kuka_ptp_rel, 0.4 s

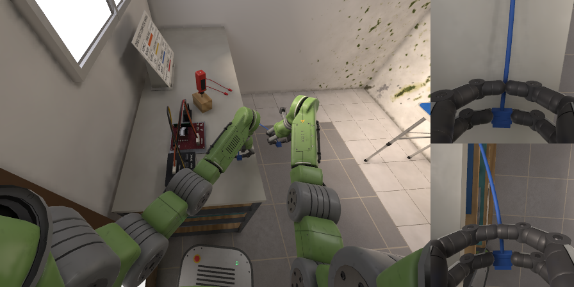R joints 6 1 71 30 150 109 -145, 618 -233 937, 22 6 -97, 25 -97 0, 0, tips 19 -9 129, 18 0 130, -18 17 130, -18 -18 130. L joints -30 17 46 36 138 117 -90, 553 -62 888, 7 1 -100, 16 -99 0, 0, tips 18 10 131, 18 -5 131, -18 -18 129, -18 18 130. Torso joints 752. Base. Camera 110 5 1588, 58 5 -82, 9 -100 0

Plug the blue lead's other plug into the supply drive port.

R: PTP_REL {A1 0.06, A2 -25.25, A3 5.81, A4 26.12, A5 7.08, A6 -16.44, A7 17.37}
R: GRIP(0.1)
L: PTP_REL {A1 -3.92, A2 -19.08, A3 9.76, A4 18.38, A5 -6.40, A6 -9.55, A7 1.73}
